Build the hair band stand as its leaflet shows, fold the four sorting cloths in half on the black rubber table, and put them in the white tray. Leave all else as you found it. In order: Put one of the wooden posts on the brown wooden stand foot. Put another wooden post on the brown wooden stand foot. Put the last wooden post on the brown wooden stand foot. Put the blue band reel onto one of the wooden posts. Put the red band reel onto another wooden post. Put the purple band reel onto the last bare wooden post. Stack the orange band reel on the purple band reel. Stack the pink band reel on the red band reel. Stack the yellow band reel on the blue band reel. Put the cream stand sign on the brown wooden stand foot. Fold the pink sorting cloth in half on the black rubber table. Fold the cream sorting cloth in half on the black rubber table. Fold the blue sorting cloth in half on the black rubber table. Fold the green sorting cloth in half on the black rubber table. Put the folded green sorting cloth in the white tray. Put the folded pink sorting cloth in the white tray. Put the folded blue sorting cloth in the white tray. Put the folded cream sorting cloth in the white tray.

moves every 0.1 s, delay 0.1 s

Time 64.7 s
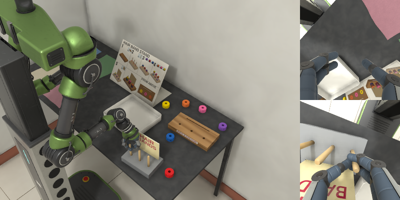C543 R475836506500600500405500532000t500496642i512503644m488503644e405766446 L408808607500600500499500600050t500534645i512467646m488467646e336776549

Rt500497502i500502502m500502502
Rt500503499i500497499m500497499
Rt500513494i500491495m500490495
hold
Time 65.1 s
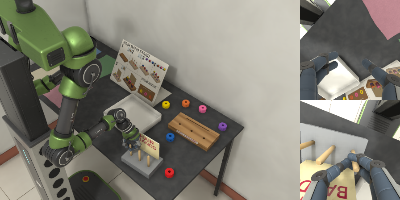C543 R476836506500600500405500532000t500495643i512503645m488503645e404766447 L408808607500600500499500600050t500534645i512467646m488467646e336776549

R500499500
hold
R500498500
R500496500
R500493500
R500489500
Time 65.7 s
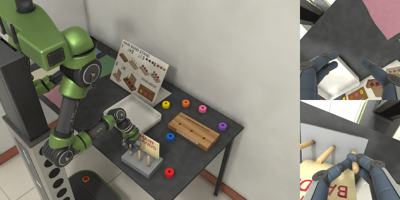C543 R476836506500600500405500532000t500496643i512503645m488503645e404766447 L408808607500600500499500600050t500534645i512467646m488467646e336776549

R500485499
R499481499
R499477499
R499474500
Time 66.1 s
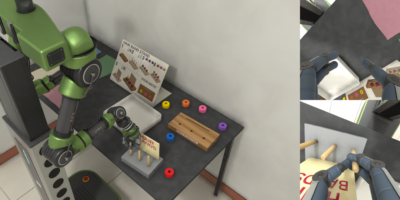C543 R476832506501600500405500532000t500496643i512503645m488503645e404766446 L408808607500600500499500600050t500534645i512467646m488467646e336776549

R500471500
R500468501499500501500
R499463502
R498460506
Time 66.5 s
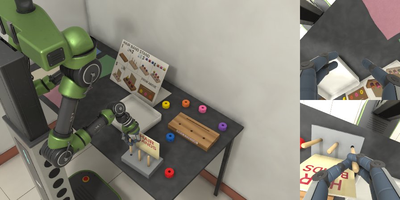C543 R476823506500600500405500532000t500496643i512503645m488503645e404765446 L408808607500600500499500600050t500534645i512467646m488467646e336776549

R495464516500500500500
R492470527
R489478541
R489484550
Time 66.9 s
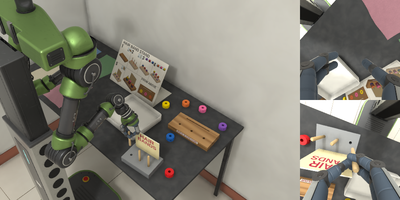C543 R475812510500600500405500532000t500496643i512503645m488503645e409767446 L408808607500600500499500600050t500534645i512467646m488467646e336776549

R497490552
R508495549
R525498542
R540502535
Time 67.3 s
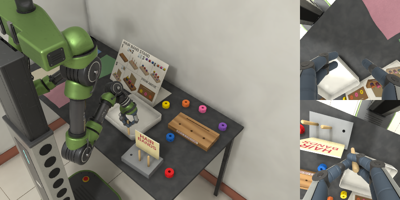C543 R473808525500600500405500532000t500496643i512503645m488503645e422774455 L408808607500600500499500600050t500534645i512467646m488467646e336776549

R550503531
R555505528
R557505527
R557505527
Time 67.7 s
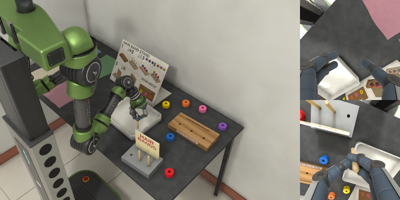C543 R487809536500600500405500532000t500496643i512503645m488503645e428778472 L408808607500600500499500600050t500534645i512467646m488467646e336776549

R557504527
R557504527
R557505527
R557507526
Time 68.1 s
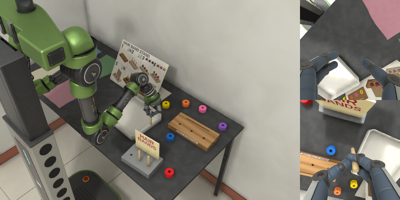C543 R505811545499600500405499532000t500496643i512503645m488503645e437779486 L408808607500600500499500600050t500534645i512467646m488467646e336776549

R556510524
R555513523
R555516522
R555518522
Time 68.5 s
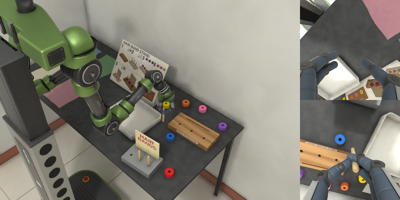C543 R523814553499600499405499532000t500496643i512503645m488503645e449776498 L408808607500600500499500600050t500534645i512467646m488467646e336776549

R551518519
R545516517
R535512513
R524508509
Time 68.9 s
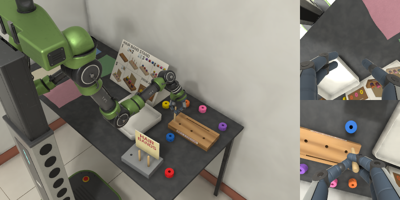C543 R539820560499600499405499532000t500496643i512503645m488503645e460772507 L408808607500600500499500600050t500534645i512467646m488467646e336776549

R514504505
hold
hold
hold
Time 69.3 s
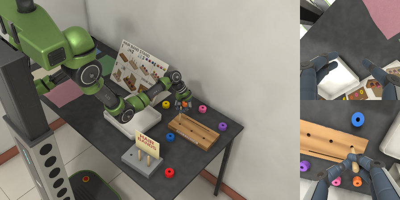C543 R546822562500600500405500532000t500496643i512503645m488503645e465769510 L408808607500600500499500600050t500534645i512467646m488467646e336776549

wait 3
R498499499
hold
hold
R498499499
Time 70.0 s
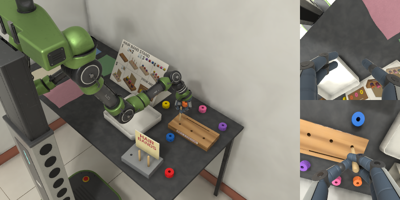C543 R546822562500600500405500532000t500496643i512503645m488503645e465769510 L408808607500600500499500600050t500534645i512467646m488467646e336776549

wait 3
R500500500
R500502500
R500505500
R500508500
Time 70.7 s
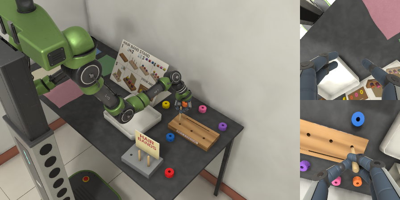C543 R546823562500600500405500532000t500496643i512503645m488503645e465769510 L408808607500600500499500600050t500534645i512467646m488467646e336776549

R500511500
R500513500
R500514500
R500513500
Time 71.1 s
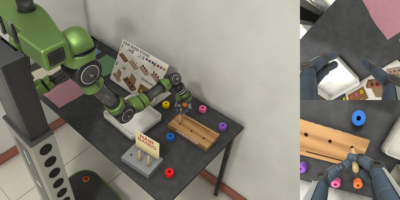C543 R546826563500600500405500532000t500496643i512503645m488503645e465769510 L408808607500600500499500600050t500534645i512467646m488467646e336776549

R500509500
R500506500
R500503500
hold
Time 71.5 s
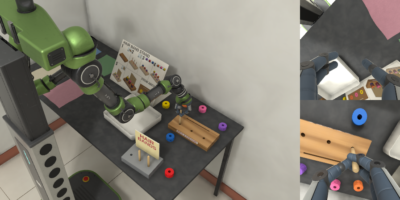C543 R546830563500600500405500532000t500496643i512503645m488503645e465769511 L408808607500600500499500600050t500534645i512467646m488467646e336776549

hold
hold
R499502499
R499505499
R499507499
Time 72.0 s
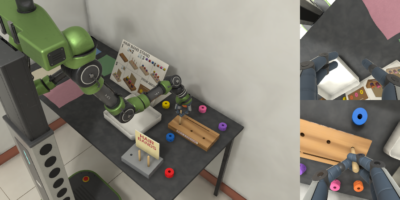C543 R546830563500600500405500532000t500496643i512503645m488503645e465769511 L408808607500600500499500600050t500534645i512467646m488467646e336776549

R499508500
R499508500
R499509500
R499509499
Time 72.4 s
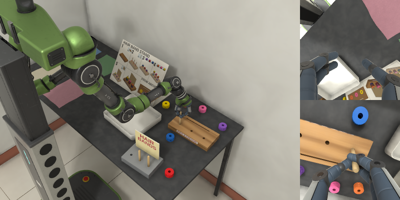C543 R546833563500600500405500532000t500496643i512503645m488503645e466769511 L408808607500600500499500600050t500534645i512467646m488467646e336776549

R500508499
R500506499
hold
hold
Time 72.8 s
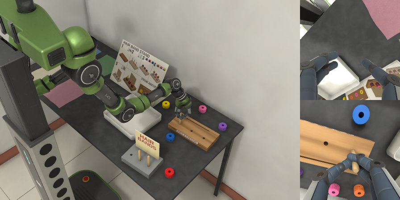C543 R546836563500600500405500532000t500496643i512503645m488503645e466769511 L408808607500600500499500600050t500534645i512467646m488467646e336776549

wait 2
R499501500
R499503500
R499504500
R499505499
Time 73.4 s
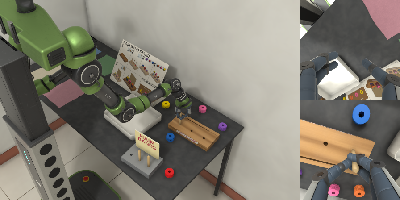C543 R546836563500600500405500532000t500496643i512503645m488503645e466769511 L408808607500600500499500600050t500534645i512467646m488467646e336776549

hold
R499502499
hold
hold
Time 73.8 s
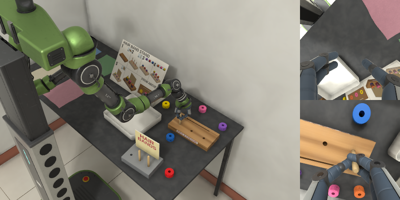C543 R546837563500600500405500532000t500496643i512502644m488502645e466769511 L408808607500600500499500600050t500534645i512467646m488467646e336776549

R499503499
R499504499
R499505499
R498506499i500492497
hold
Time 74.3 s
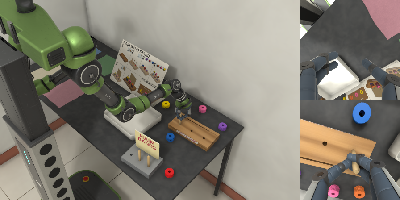C543 R546838563500600500405500532000t500497643i512502644m488502645e466768512 L408808607500600500499500600050t500534645i512467646m488467646e336776549

R499502499
hold
hold
R499501499
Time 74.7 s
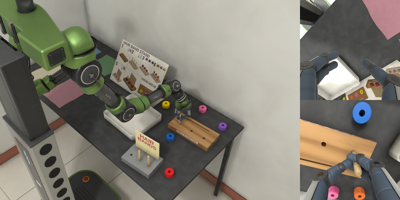C543 R546839563500600500405500532000t500497643i512502645m488502645e466768512 L408808607500600500499500600050t500534645i512467646m488467646e336776549

R499502499
R499503499
R499504499
hold
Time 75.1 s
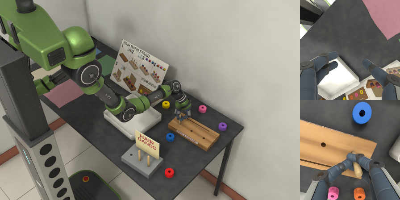C543 R546840563500600500405500532000t500497643i512502645m488502645e466768512 L408808607500600500499500600050t500534645i512467646m488467646e336776549

hold
hold
Ri500493497
Rt500494503i500508503m500507503
Rt500457509i500542508m500541508
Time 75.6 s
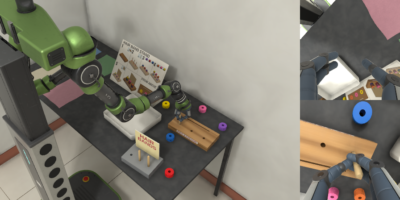C543 R546840563500600500405500532000t500497642i512502645m488502645e466768512 L408808607500600500499500600050t500534645i512467646m488467646e336776549

Rt500426501i500581497m500581497
R499500500t500415486i500585488m500585488
Rt500441480i500566476m500562480
Rt500470483i500533481
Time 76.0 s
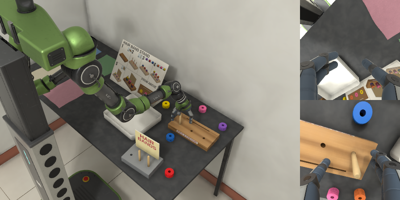C543 R546840563500600500405500532118t500433648i512568649m488567649e466768512 L409808607500600500499500600050t500534645i512467646m488467646e336776549

Rt500484488i500516488m500516488
Rm500510492
hold
hold
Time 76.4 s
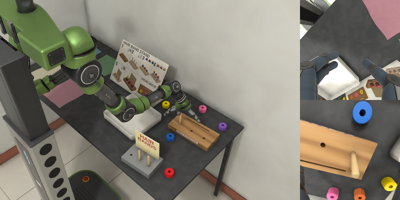C543 R546840563500600500405500532126t500399628i512601630m488599631e466768512 L408808607500600500499500600050t500534645i512467646m488467646e336776549

hold
R499501500
R499503500
R498507500
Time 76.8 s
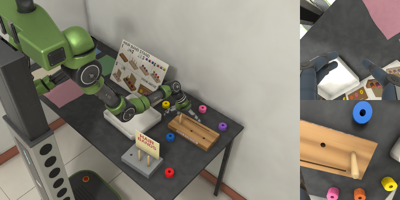C543 R546840563500600500405500532126t500397627i512602629m488602629e466768512 L408808607500600500499500600050t500534645i512467646m488467646e336776549

R497511499
R496515499
R496518500
R496518500
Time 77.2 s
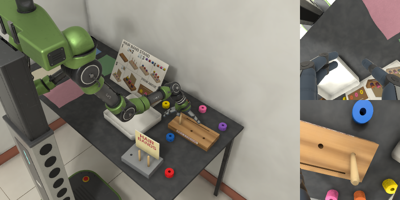C543 R546844563500600500405500532126t500397627i512602629m488602629e467768512 L408808607500600500499500600050t500534645i512467646m488467646e336776549

R496517500
R497513500
R498509499
hold
